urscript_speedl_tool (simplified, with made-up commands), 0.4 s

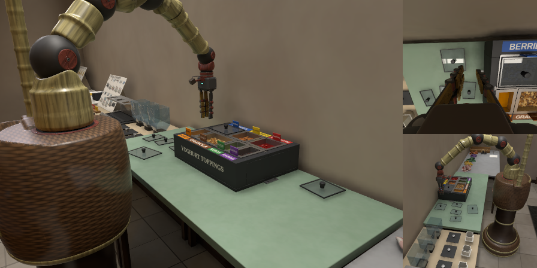R 20 343 1460, 0 100 -1, 56 -1 -83, 33. Base. Camera 491, -1 29 96, 100 3 0

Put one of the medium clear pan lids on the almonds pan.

speedl(in_tool([0.014, -0.144, 0.154, 0.00, -0.02, -0.04]), a=5)
rq_move(192)
set_base([0.000, 0.000, 0.000])
